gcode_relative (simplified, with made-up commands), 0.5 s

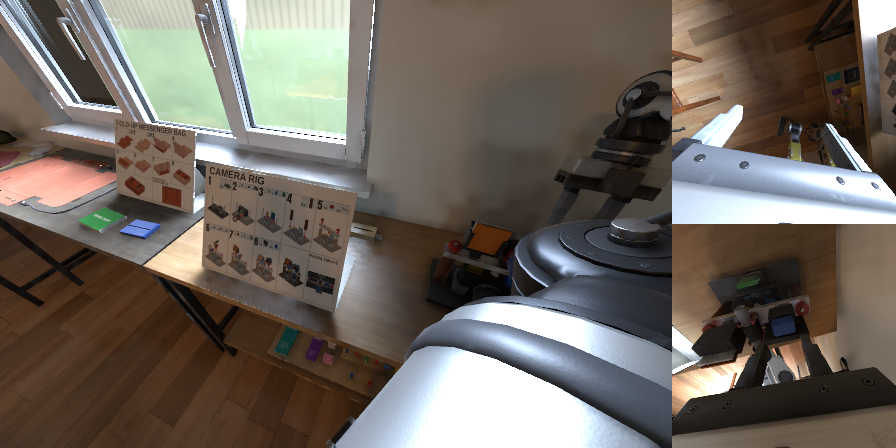R 58 -585 262, -11 23 -97, -90 -43 1, 46. L 391 281 337, 15 0 -99, 0 -100 0, 110. Base. Head -40 41. Camera 104 -55 538, 58 -48 -66, -64 -76 0

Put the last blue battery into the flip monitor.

T1 G91 G1 X-3.2 Y36.0 Z73.3
